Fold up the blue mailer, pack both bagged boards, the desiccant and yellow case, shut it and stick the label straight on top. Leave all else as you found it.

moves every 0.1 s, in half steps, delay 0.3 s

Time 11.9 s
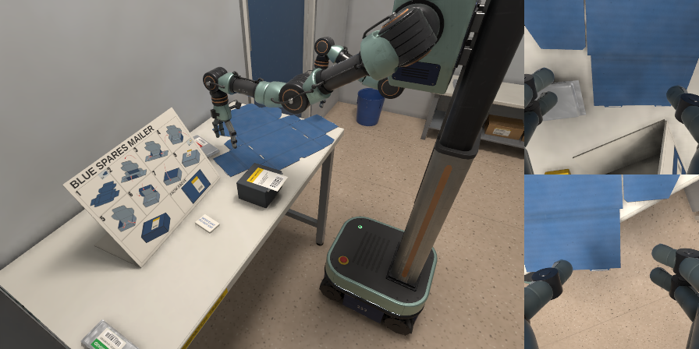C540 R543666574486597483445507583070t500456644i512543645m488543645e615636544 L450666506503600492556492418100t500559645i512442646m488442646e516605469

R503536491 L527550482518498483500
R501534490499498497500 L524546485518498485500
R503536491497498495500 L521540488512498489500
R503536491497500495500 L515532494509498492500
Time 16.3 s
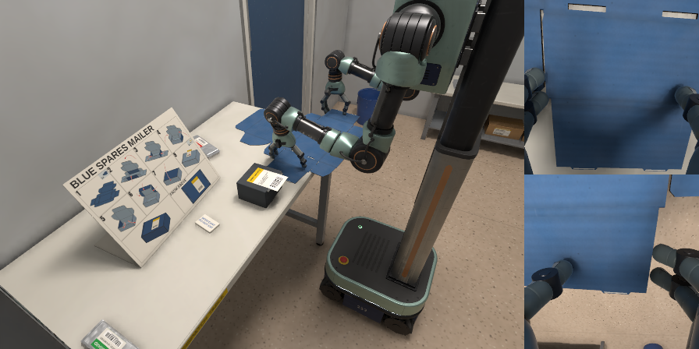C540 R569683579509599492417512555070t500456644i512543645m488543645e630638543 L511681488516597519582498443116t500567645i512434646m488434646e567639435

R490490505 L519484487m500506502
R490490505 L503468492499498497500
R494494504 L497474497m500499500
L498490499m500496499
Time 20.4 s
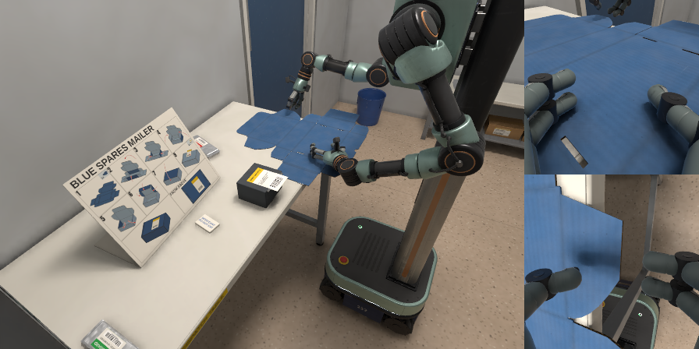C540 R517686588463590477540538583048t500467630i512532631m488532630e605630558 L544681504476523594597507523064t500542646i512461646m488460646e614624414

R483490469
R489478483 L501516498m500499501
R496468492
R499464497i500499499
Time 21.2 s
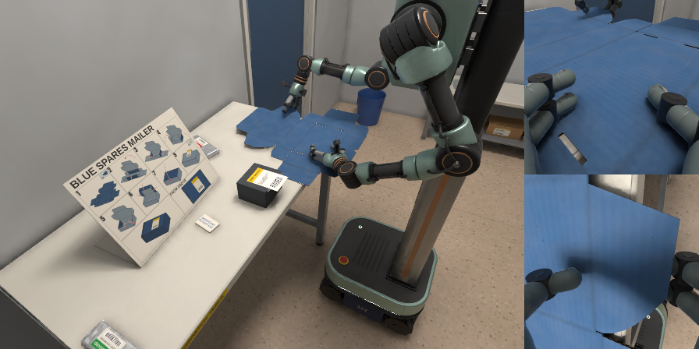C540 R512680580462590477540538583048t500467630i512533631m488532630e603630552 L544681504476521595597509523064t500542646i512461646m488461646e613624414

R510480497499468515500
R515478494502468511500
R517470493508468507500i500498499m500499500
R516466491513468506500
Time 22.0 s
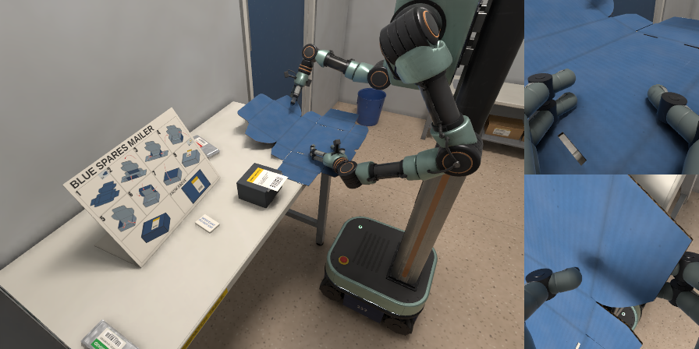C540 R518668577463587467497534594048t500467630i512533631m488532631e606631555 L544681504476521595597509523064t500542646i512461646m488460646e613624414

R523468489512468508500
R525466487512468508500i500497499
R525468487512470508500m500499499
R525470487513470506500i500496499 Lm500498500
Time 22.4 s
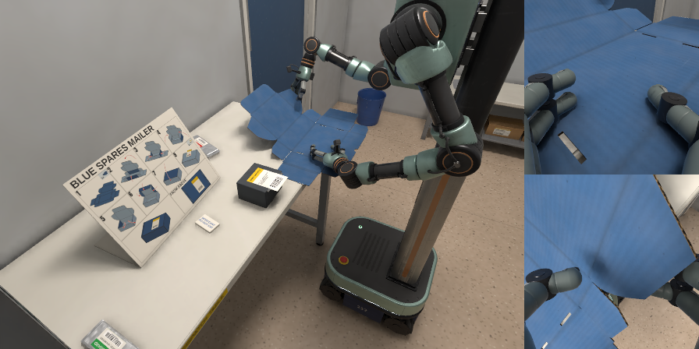C540 R523661575466588467472524593048t500467630i512533631m488532631e607632555 L544681503475521595597509523064t500542646i512461646m488460647e613624414

R523470489511470506500
R511482493505482504500
R503494497 L501514498
hold
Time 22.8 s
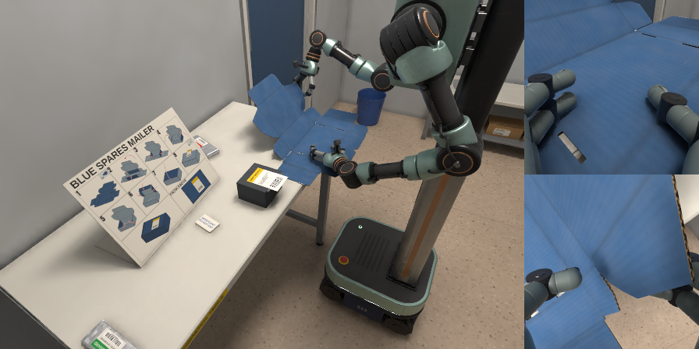C540 R528655573468589467452515587048t500467630i512532631m488532630e609633553 L544681504475521595597509523064t500542646i512461646m488460647e613624414

Lm500498501
R501496498502498501500
R516490491507486504500
R531482483514474509500
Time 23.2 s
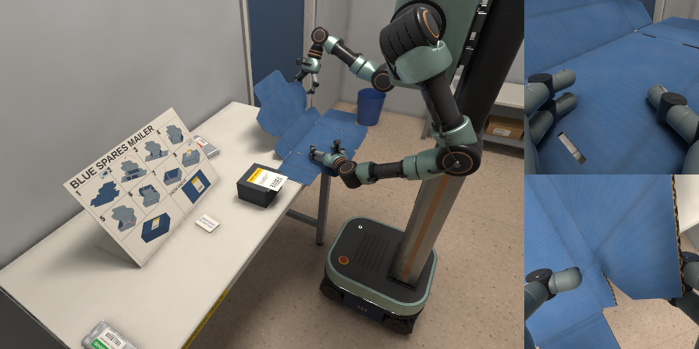C540 R529654572469589467448513584047t500467630i512532631m488532630e609633553 L544681504476521595597509523064t500542646i512461646m488460646e613624414

R534484482513476511500i500498499
R526488486511482512500m500501500
R521490488511486512500
R521490488509486510500
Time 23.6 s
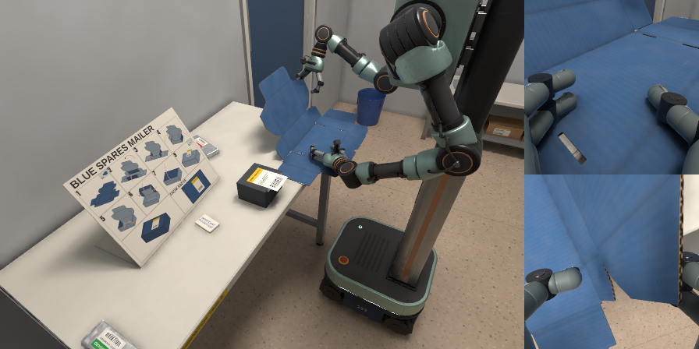C540 R535651570468590469436504577047t500467629i512532630m488531630e613634550 L544681504476521595597509523064t500542646i512461646m488460647e613624414

R521490488509486510500
R521488488509486510500
R518490489509486510500
R521490488511484510500
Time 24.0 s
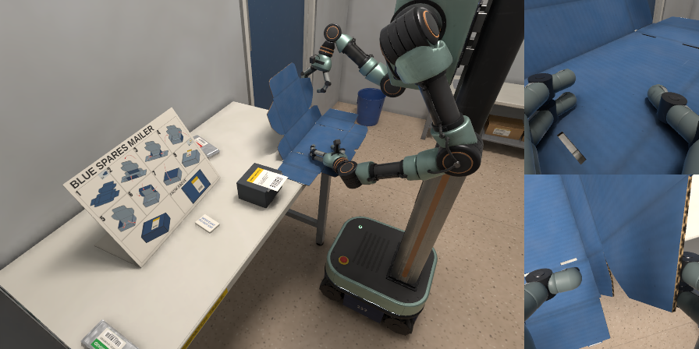C540 R540649567463589473427491568048t500467629i512532630m488532630e619636547 L544681504476521595597509523064t500542646i512461646m488460647e613624414

R532494486514478509500i500498500
R542498481518470508500
R547502480520468509500
R549506479518468508500
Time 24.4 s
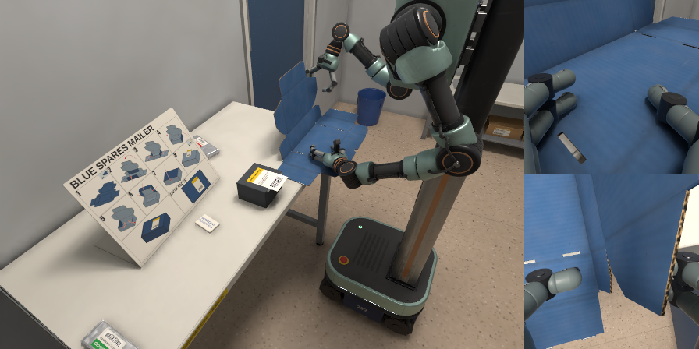C540 R546647564461589476419479555048t500467629i512532630m488532630e625638544 L544681504476521595597509523064t500542646i512461646m488460647e613624414

R549508479517468506500
R546510482518468504500
R542516483518466502500
R537520485516466501500
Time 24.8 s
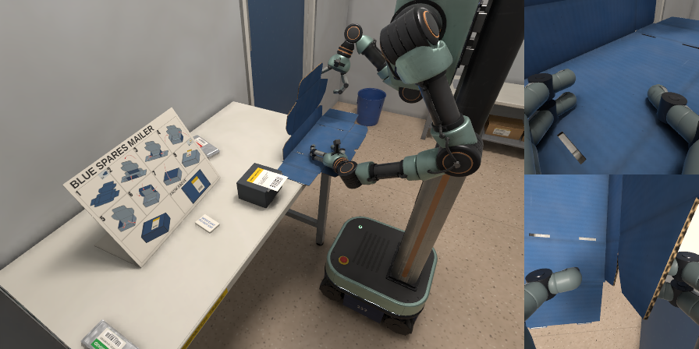C540 R557648560461590479410468530048t500467629i512532631m488532630e636639538 L544681504476521595597509523064t500542646i512461646m488460647e613624414

R527518490511472499500
R519514494507478498500
R516514495507480498500i500499500 Lm500499500
R517516493507480498500
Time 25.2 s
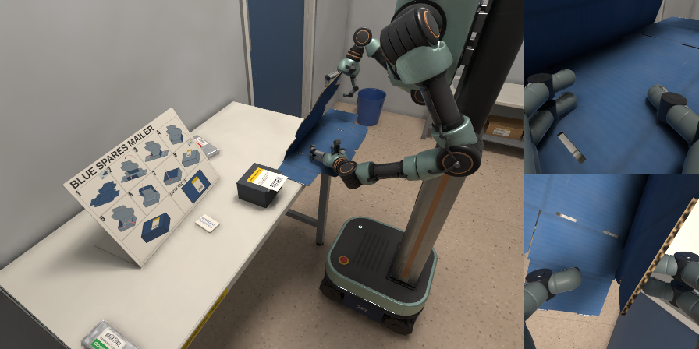C540 R565652557465591480407465505047t500467629i512531631m488532630e644638533 L544681504476521595597509523064t500542646i512461646m488459647e613624414

R520520492509474499500
R522528491512468502500
R520536492513466504500
R511542491513466504500
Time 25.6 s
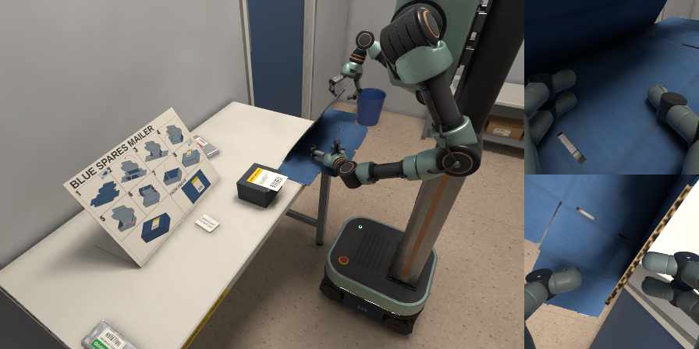C540 R570656555468593480407465486048t500467629i512531631m488532630e647638531 L544681504476521595597509523064t500542646i512461646m488460646e613624414

R494550492509470505500
R481550494504478506500
R480516502497500501500i500501500
R487478508491522495500
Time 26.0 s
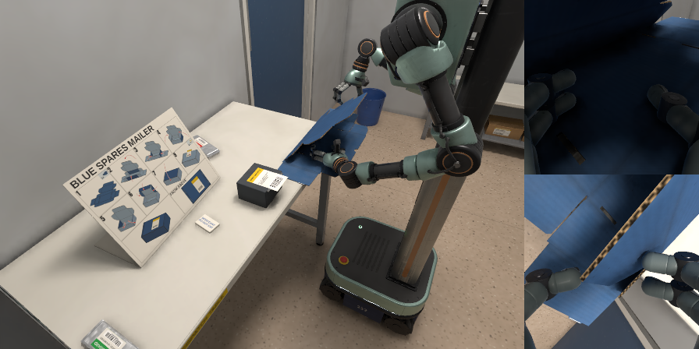C540 R571666553469593480415464462047t500467629i512531630m488532630e652636525 L544681504476521595597509523064t500542646i512461646m488459646e613624414

R490462511490532492500
R488458511490534492500 Lm500500501
R483462513488534492500
R477466513488534492500
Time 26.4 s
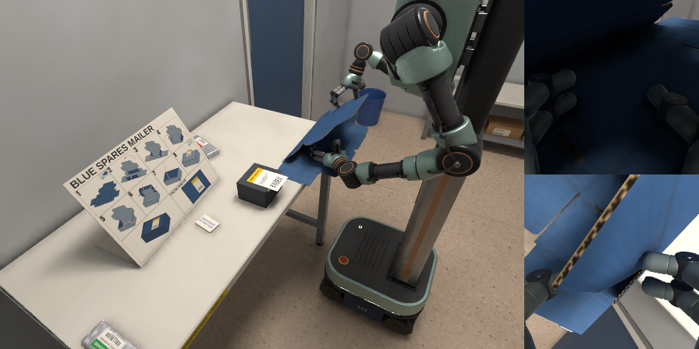C540 R569663554469593479410464475048t500467629i512532630m488532630e649637527 L544681504476521595597509523064t500542646i512461646m488459646e613624414

R471466516489534496500
R470468515489534501500
R467470516489536501500i500499501
R464474518489536501500
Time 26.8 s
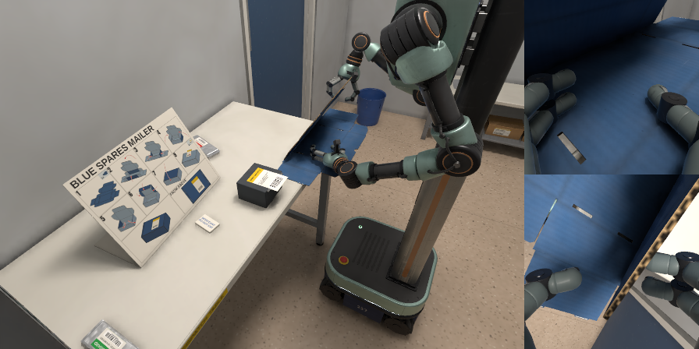C540 R563654558467592480406467505048t500467629i512533630m488532630e642638533 L544681504476521595597509523064t500542646i512461646m488460647e613624414

R454482523487532500500
R444490528486530497500
R438494532487528494500i500499499
R442498535490524492500i500500499
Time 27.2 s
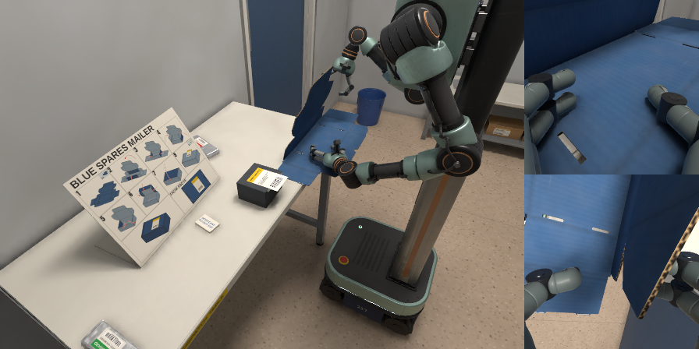C540 R556649561462590481410468529048t500467630i512532631m488532630e635639538 L544681504476521595597509523064t500542646i512461646m488460647e613624414

R469502547505520491500
R500504557524516491500
R516506558533510490500 Lm500499500
R521506556532506488500
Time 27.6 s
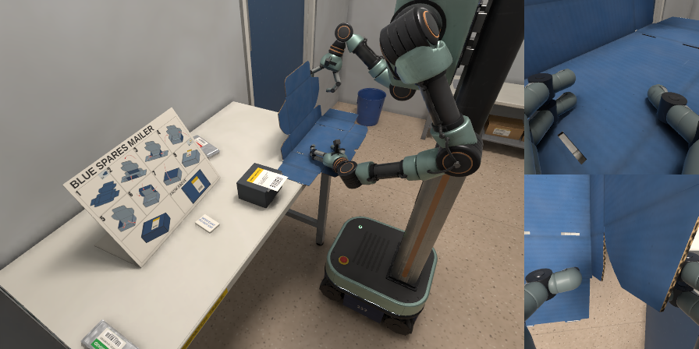C540 R546649570464592483415475547048t500467630i512532631m488532630e624637545 L544681504476521595597509523064t500542646i512461646m488460647e613624414

R512502534520504490500
R502500511
hold
hold
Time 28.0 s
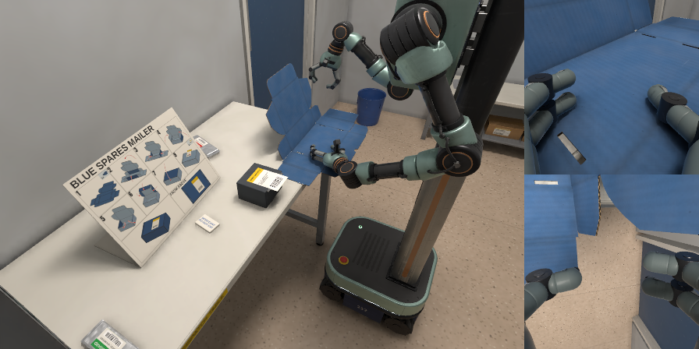C540 R550650581471596504416472547048t500467630i512532631m488532630e623637544 L544681504476521595597509523064t500542646i512461646m488460646e613624414

hold
Lm500500501
R498502499
R496502501
R496502501
hold
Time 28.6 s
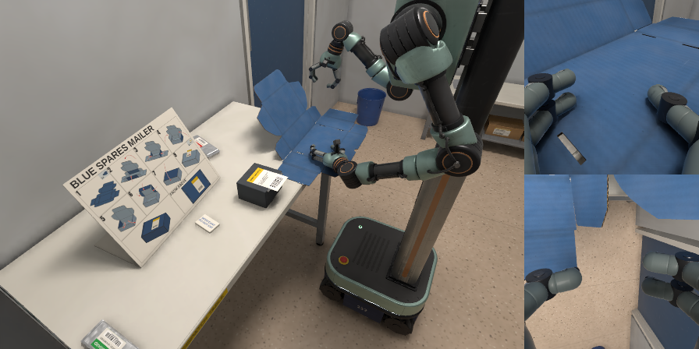C540 R550650581471596505416472547048t500467630i512532631m488532630e622637543 L544681504476521595597509523064t500542646i512461646m488460646e613624414

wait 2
Rt500498502i500502502m500501503
Rt500490510i500510510m500510510
Rt500476516i500525516m500525516
Rt500469513i500530513m500531513
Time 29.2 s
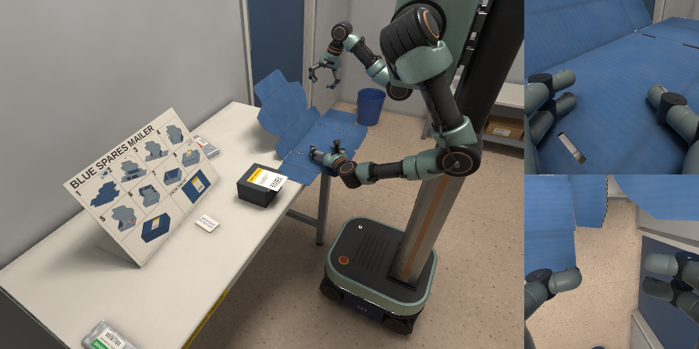C540 R549650581471596505416472546049t500467630i512533631m488533631e622637543 L544681504476521595597509523064t500542646i512461646m488460647e613624414

Rt500473506i500525506m500525506
Rt500483500
Rt500490499i500509499m500509499
hold
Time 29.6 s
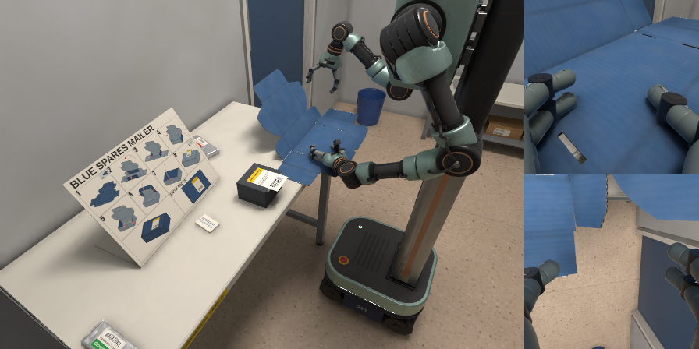C540 R549650581471596505416472546119t500432647i512567647m488568647e622637543 L544681504476521595597509523064t500542646i512461646m488460647e613624414

Rm500503500
hold
Rt500509500i500491500m500490500 L498500499497502497500t500492500i500508500m500508500
Rt500512500i500487500m500488500 L494474504494506504500t500488500i500511500m500512500
Rt500511500i500488500m500489500 L488456511493512515500t500499500i500501500m500501500
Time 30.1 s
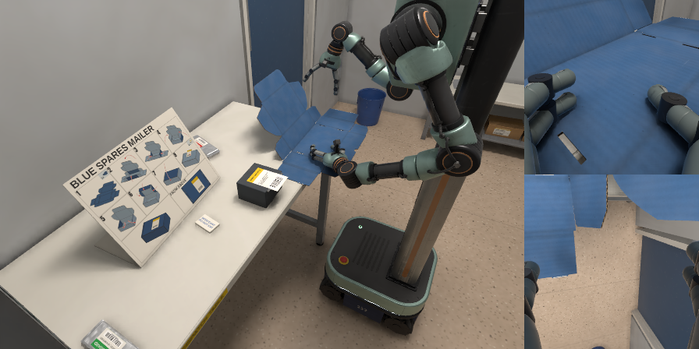C540 R549650581471596505416472546126t500424645i512573646m488574646e622637543 L544681504476521595597509523064t500542646i512461646m488460647e613624414

Rt500508500i500489500m500489500 L483464513492516523500t500492498i500506499m500506499
Rt500507500i500488500m500489500 L480480514492518529500t500483495i500513497m500513497
Rt500506500i500488500m500489500 L480486514492518531500t500495500i500504500m500505500
Rt500506500i500488500m500489500 L479488512490516530500t500497500i500503500m500504500
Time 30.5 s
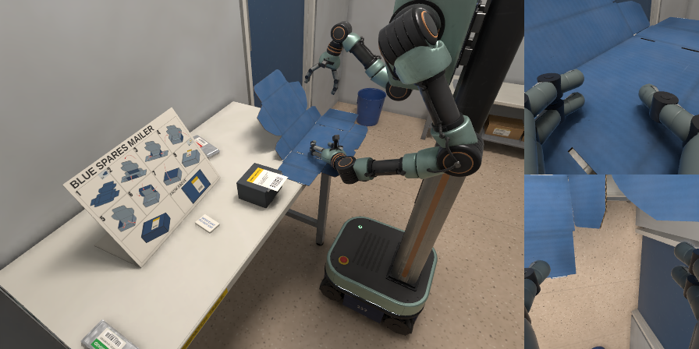C540 R549650582471596505416472547104t500438646i512559647m488560647e622637543 L541675506481524595597520515050t500534645i512467646m488466647e613625413

Rt500507500i500488500m500489500 L477490511489516532500t500506503i500497502m500497502
Rt500508499i500488500m500489500 L480492510489516532500t500504501m500498501
Rt500509499i500488500m500489500 L478492507488516530500t500503501
Rt500509500i500488500m500488500 L477492507487516532500
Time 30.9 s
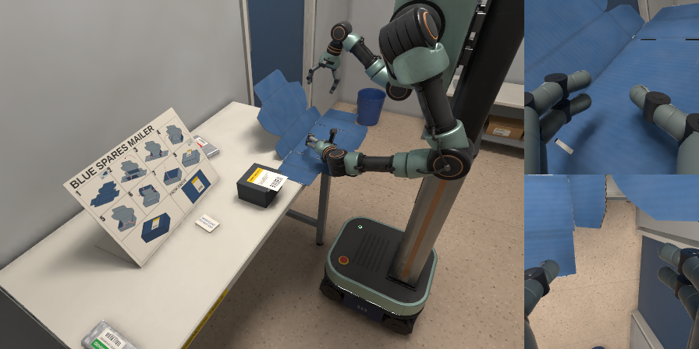C540 R549650581471596505416472547084t500445646i512545647m488547647e622637543 L537673508486526595591540502034t500525644i512474646m488474646e607628414

Rt500509500i500488500m500488500 L477492507489516532500
Rt500509500i500495500m500488500 L475492506490516530500
Rt500511500i500495500m500494500 L473492506488514530500
Rt500512500m500496500 L472492503487514532500
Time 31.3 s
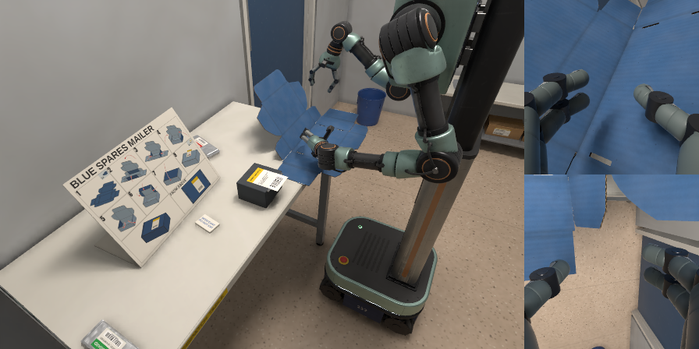C540 R549650581471596505416472547059t500456646i512531647m488534647e622637543 L532672510491532594578561487040t500529645i512472647m488472647e601631415

Rt500512500 L470492502487514532500
Rt500505499i500494499m500494499 L476494502490510524500
Rt500503500i500499500m500499500 L491496501494504511500
Rt500502500
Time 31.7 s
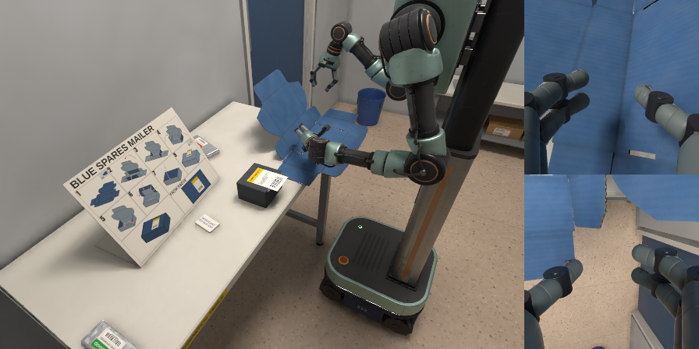C540 R549650581471596505416472547037t500471646i512525647m488525647e622637543 L525670512494539592557577471040t500529645i512472647m488472647e594633415

hold
Rm500501500
Ri500501500
hold
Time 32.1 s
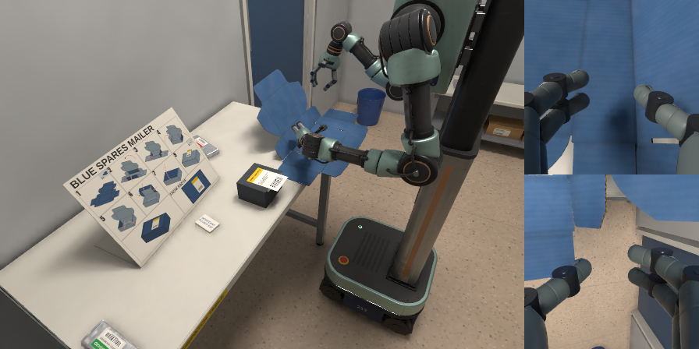C540 R549650581471596505416472547031t500475645i512523647m488523647e622637543 L523670512493542591553579468040t500529645i512472647m488472647e593634416

R503498499 L501500498
R504496499
hold
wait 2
B497499500
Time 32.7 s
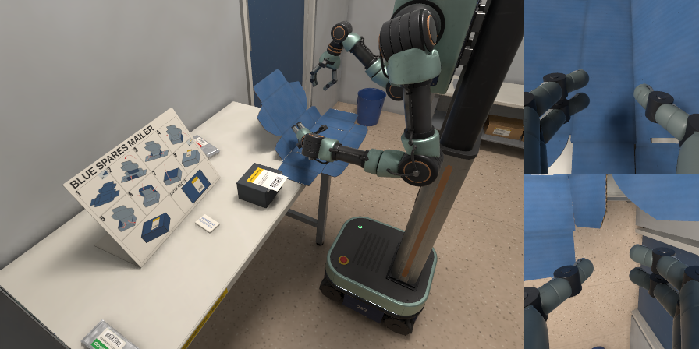C540 R549650581471596505416472546032t500475645i512524647m488524647e622637543 L523670512493541591553579468040t500529645i512472647m488472647e593634416

B487497501
B474494502
B461491502
B451489502
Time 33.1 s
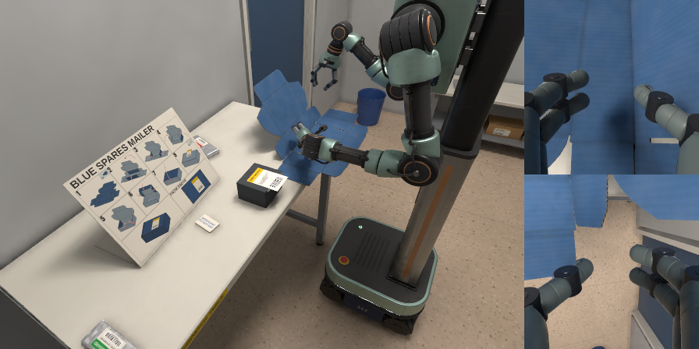C540 R550650581472596505416473546032t500475645i512524647m488524647e624637542 L524671511493542591553578468040t500529645i512472647m488472647e595634415

B444488503
B441487504
B443486503
B447487503
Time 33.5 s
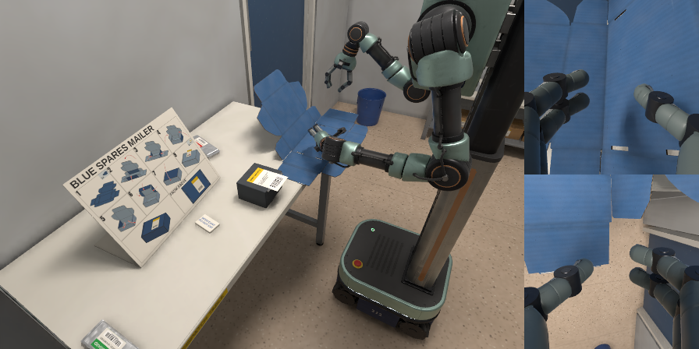C540 R574650572471596505415472546032t500475645i512524647m488524647e644638535 L548670502492541591553579468040t500529645i512472647m488472647e616633408

B454489503
B464492502
B475495501
B489498501
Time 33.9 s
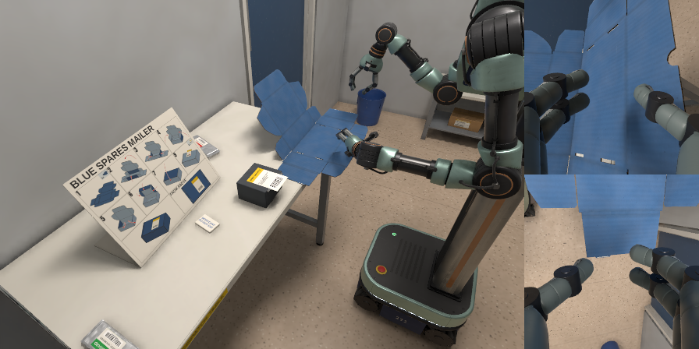C540 R595650565471596504415472545032t500475645i512524647m488524647e666637528 L570670494491541591553579469040t500529645i512472647m488472647e639634401

hold
hold
hold
hold
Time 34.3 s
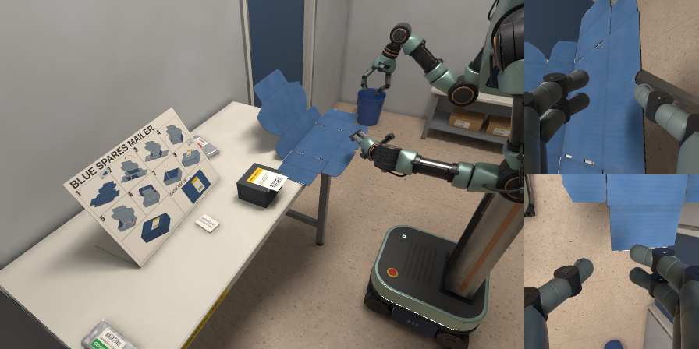C540 R599650562471596504415472545032t500475645i512524647m488524647e672637526 L574670492491541591553579469040t500529645i512472647m488472647e646634398

hold
hold
hold
hold
